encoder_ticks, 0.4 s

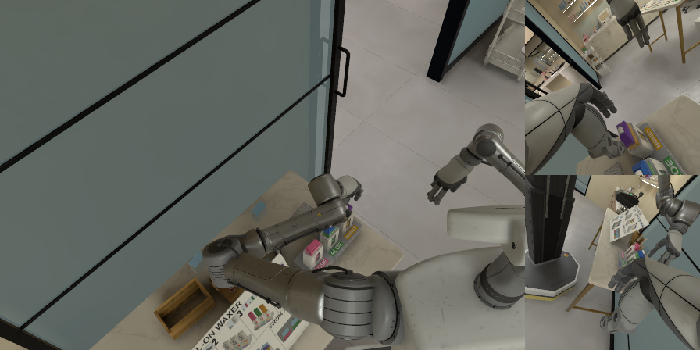R joints 27 37 -23 107 81 -97 -63, 525 -210 211, 2 -3 -100, -36 93 -3, 57, tips 13 14 134, 26 87 136, 7 87 135, -11 43 71. L joints 36 50 -62 121 35 -54 27, 543 106 207, 4 -1 -100, -63 77 -3, 57, tips 13 -14 134, 26 -87 136, 7 -87 135, -11 -43 71. Torso joints 924. Base. Camera -165 361 1438, 57 1 -82, -10 -99 -8
2350,2474,1784,3269,2974,941,1330,57,13,14,134,26,87,136,7,87,135,-11,43,71,2456,2612,1339,3428,2451,1438,2359,57,13,-14,134,26,-87,136,7,-87,135,-11,-43,71,924,0,0,2048

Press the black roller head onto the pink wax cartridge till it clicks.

2350,2474,1784,3269,2974,941,1330,57,12,14,134,26,87,135,7,87,135,-11,44,70,2491,2649,1329,3440,2533,1469,2291,65,12,-10,134,26,-92,136,7,-92,135,-11,-43,71,924,0,0,2048
